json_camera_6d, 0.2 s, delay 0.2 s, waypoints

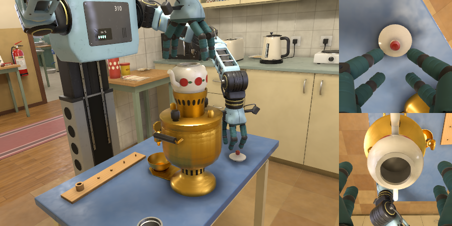R 50 -156 683, 6 94 33, -78 -17 61, 108, tips 19 -62 131, 19 62 132, -19 62 131, -19 -62 131. L 224 104 909, 6 94 33, 19 31 -93, 28, tips 19 22 131, 19 -23 131, -19 -22 131, -19 22 131. Base. Camera 476, -6 -94 -33
{"right": {"position": [0.050, -0.156, 0.683], "rotation": [-0.625, 0.293, -0.723, -0.778, -0.166, 0.606], "gripper": 0.108, "thumb": [0.019, -0.062, 0.131], "index": [0.019, 0.062, 0.132], "middle": [-0.019, 0.062, 0.131], "ring": [-0.019, -0.062, 0.131]}, "left": {"position": [0.224, 0.104, 0.909], "rotation": [0.981, -0.113, 0.157, 0.185, 0.312, -0.932], "gripper": 0.028, "thumb": [0.019, 0.022, 0.131], "index": [0.019, -0.023, 0.131], "middle": [-0.019, -0.022, 0.131], "ring": [-0.019, 0.022, 0.131]}, "base": [0.000, 0.000, 0.000]}

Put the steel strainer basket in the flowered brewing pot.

{"right": {"position": [0.040, -0.152, 0.674], "rotation": [-0.628, 0.295, -0.720, -0.776, -0.162, 0.610], "gripper": 0.104, "thumb": [0.018, -0.058, 0.131], "index": [0.019, 0.060, 0.131], "middle": [-0.019, 0.059, 0.131], "ring": [-0.019, -0.058, 0.131]}, "left": {"position": [0.224, 0.105, 0.909], "rotation": [0.981, -0.113, 0.157, 0.185, 0.313, -0.932], "gripper": 0.028, "thumb": [0.019, 0.023, 0.131], "index": [0.019, -0.022, 0.131], "middle": [-0.019, -0.022, 0.131], "ring": [-0.019, 0.022, 0.131]}, "base": [0.000, 0.000, 0.000]}
